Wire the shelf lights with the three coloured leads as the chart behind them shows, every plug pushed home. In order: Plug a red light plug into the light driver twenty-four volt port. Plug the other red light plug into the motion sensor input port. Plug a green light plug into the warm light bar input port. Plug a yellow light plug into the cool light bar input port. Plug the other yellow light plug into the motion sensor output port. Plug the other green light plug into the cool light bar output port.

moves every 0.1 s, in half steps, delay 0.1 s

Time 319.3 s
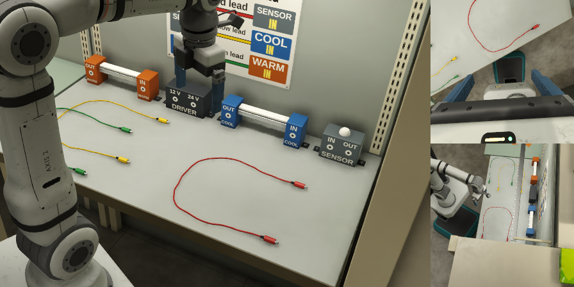C537 R499641473499600501563501423110e439572402

hold
R500504500
R500516500e500516500
R500532500e500534500
R500548500e500544500
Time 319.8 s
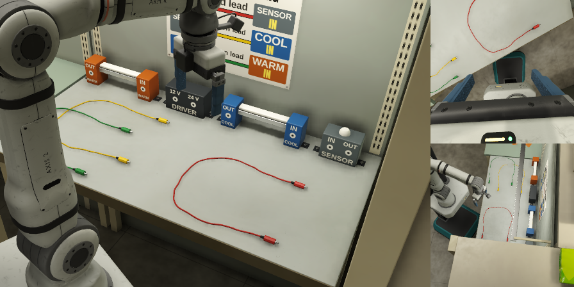C537 R499645473499600501563501423110e440576402

R500552500e501544502
R500550500e500544500
R500546500e500544500
R500540500e500544500
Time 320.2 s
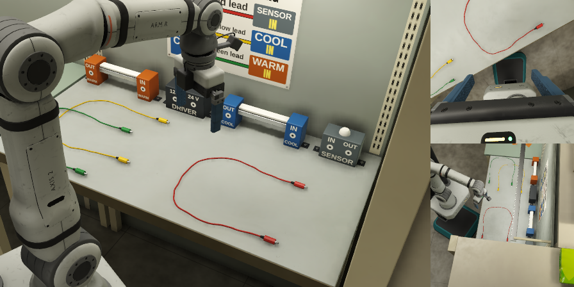C537 R499655473499600501563501422110e440585402

R500542500e500544500
R500544500e500544500
R500538500e499544498
R500522500e499536498
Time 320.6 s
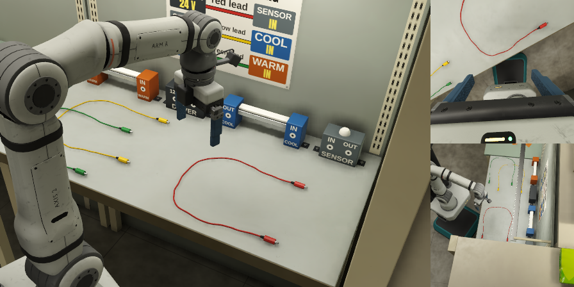C537 R499664473499600501563501423110e440594402

hold
hold
hold
hold
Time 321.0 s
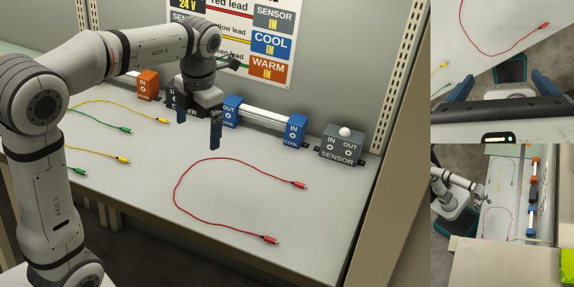C537 R499665473499600501563501423110e440596402

R500500500
R507504503502502499460
R517512507503508498460
R536526517504518495460
R560542527506528491460
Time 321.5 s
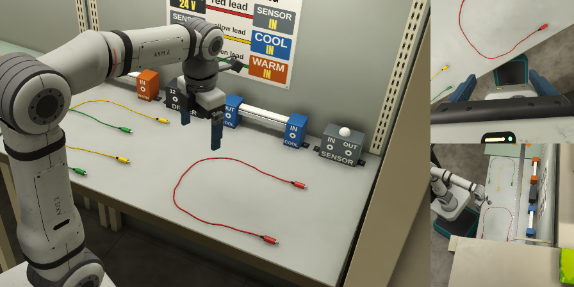C537 R503667474501600502558501419092e441596404

R577554534506536488460
R584558537507540485460
R587560537506542484460
R587560537505542482467
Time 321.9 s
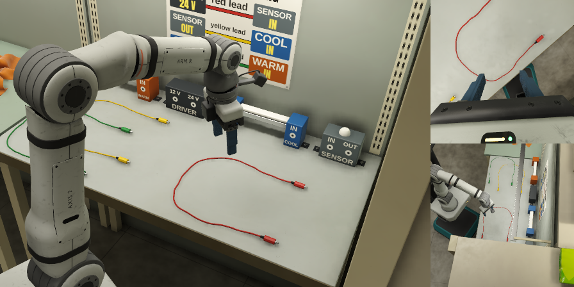C537 R520679482511599505534501406056e451598414

R588560536505540482500
R588558536505540482500
R588560536502542482500
R588560536500542483500
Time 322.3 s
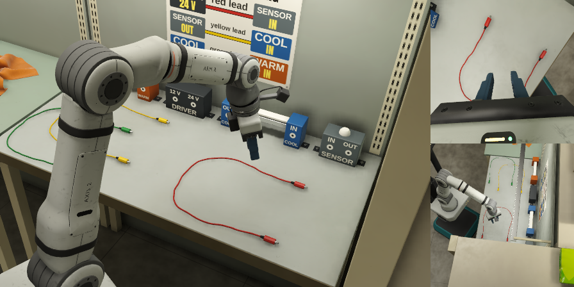C537 R538691489524597501504500400032e463602426

R587560537500542483500
R587558534499542481500
R586556533497540482500
R582556531496538483500
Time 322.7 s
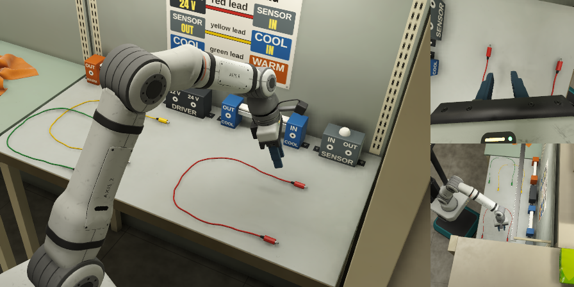C537 R556704496533594491474500403032e477612441

R569548525497532485500
R547534519498524490500
R527516511498514494500
hold
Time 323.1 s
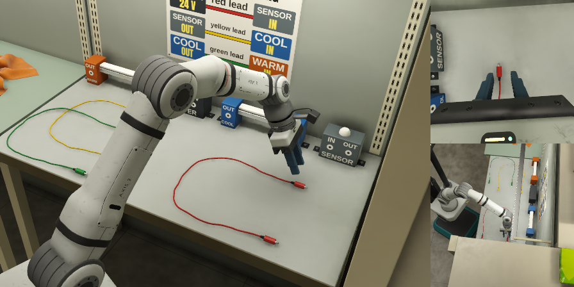C537 R567711500537591482457500410032e485621450

hold
hold
hold
R503512501
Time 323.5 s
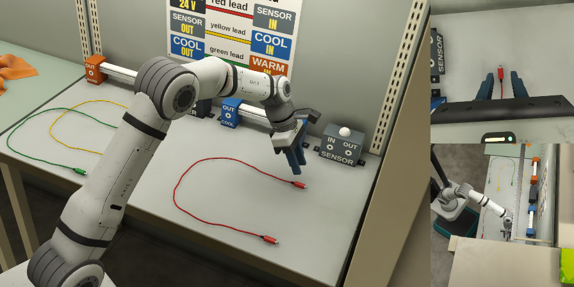C537 R567711500538591482457500410032e486621450

R504526502499502498500
R507546503500504500500
R507556503500504500500
R506554501
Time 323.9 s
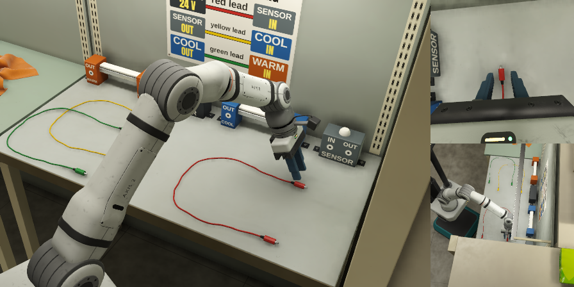C537 R568720501538591481455500411032e488625452

R501542502
R501526502
R500516500
R500508500
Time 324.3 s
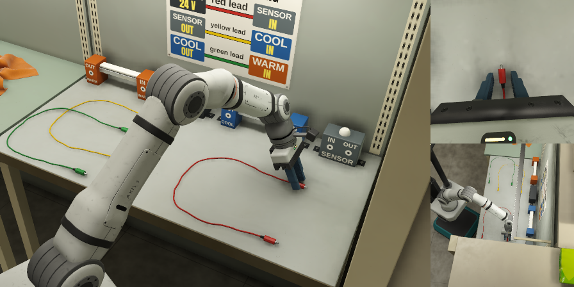C537 R569726501538591481455500411032e490628454

hold
R500500500
R500500500500500500468
hold
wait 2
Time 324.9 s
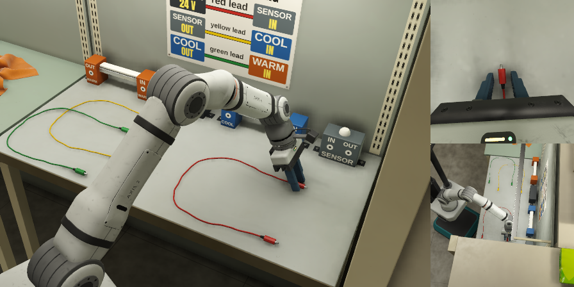C537 R569727501538591481455500411023e490628455

hold
hold
hold
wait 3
R499488498
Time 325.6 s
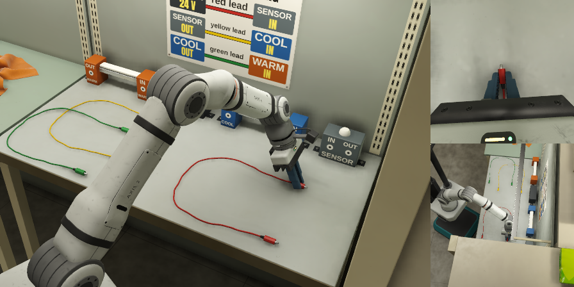C537 R569727501538591481455500411012e490628455

R497476499
R487462509500492500500
R470456523500482500500
R444460542500468500500
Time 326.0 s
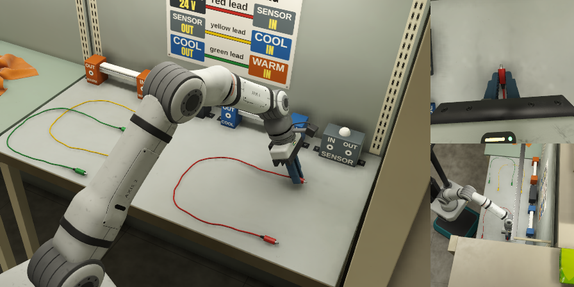C537 R566720503539591483460500408012e487624453

R424472555500456500500
R412482566500448500500
R409484568500444500500
R406484568501444502500
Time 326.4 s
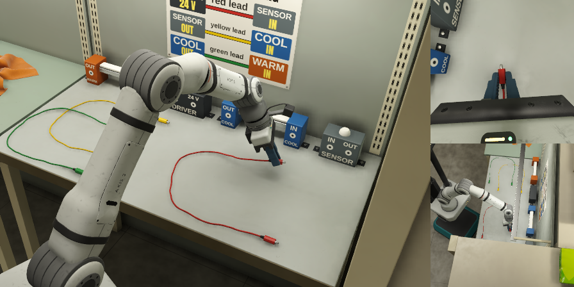C537 R549715516543590498495500400012e476617452

R406484568499444503500
R404488569499446503500
R404490569500446500500
R403498567500448500500
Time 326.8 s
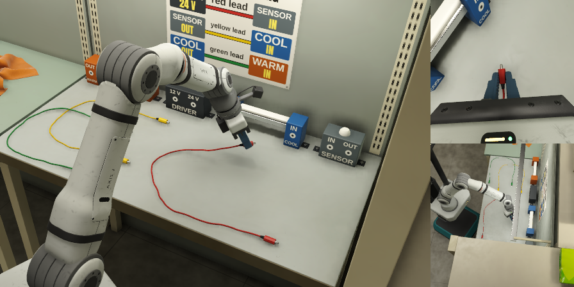C537 R529713530540591514534499406012e466613451

R404500569501448502500
R403506567501450502500
R403506567501450502500
R401506568500450500500
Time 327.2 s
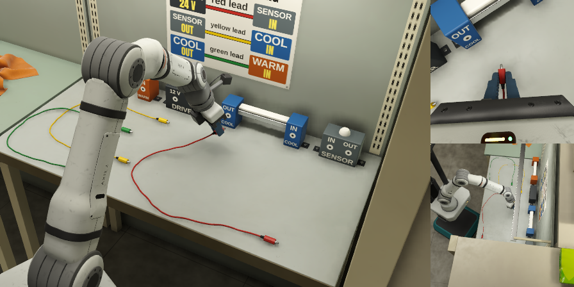C537 R508713544532591528565500424012e460613454

R404504569500450500500
R419508569501458502500
R436510569501466502500
R458514573499476503500
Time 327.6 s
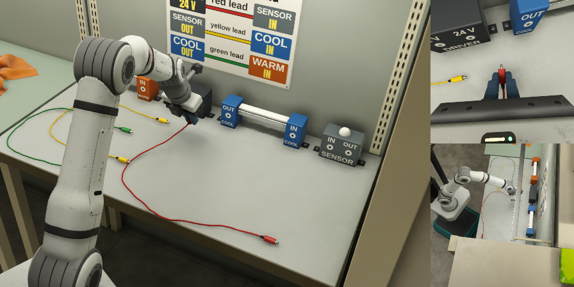C537 R491715559522591536585500448012e456616460

R475514569500484500500
R488514552500492500500
R493508532500496500500
R497502517
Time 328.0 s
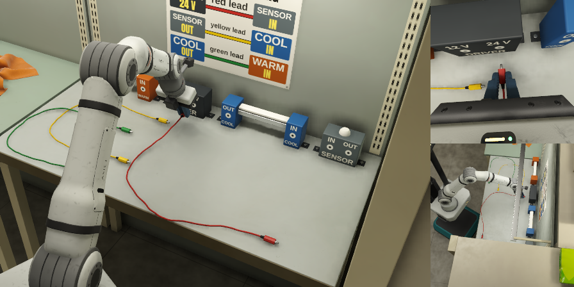C537 R487718570519591537589500455012e456622468

hold
hold
hold
hold
hold
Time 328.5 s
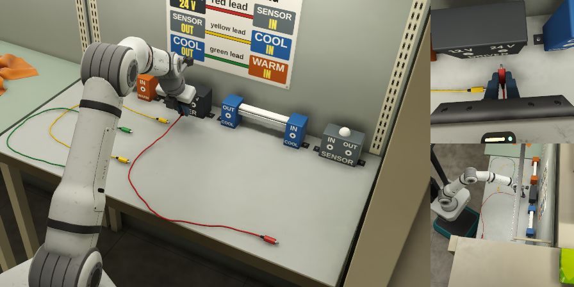C537 R487718571519591537589500455012e456623468

R504498502
R507498507
R514496513
R517496517
R515496519
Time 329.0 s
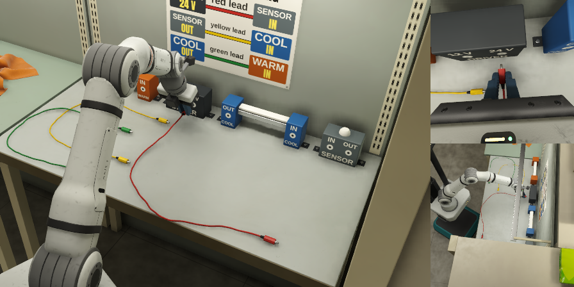C537 R489717573519591537589500455012e457625470

R511500519
R508500519502500499500
R510498518
R510498518
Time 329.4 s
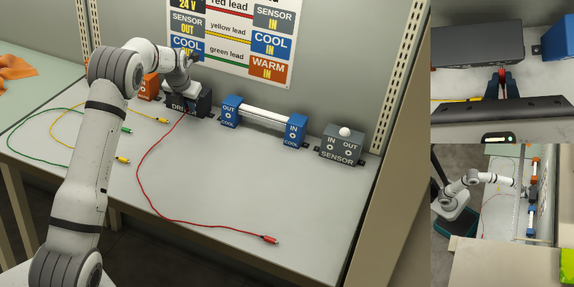C537 R491717576519591537589500455012e458627472

R510498518
hold
hold
hold
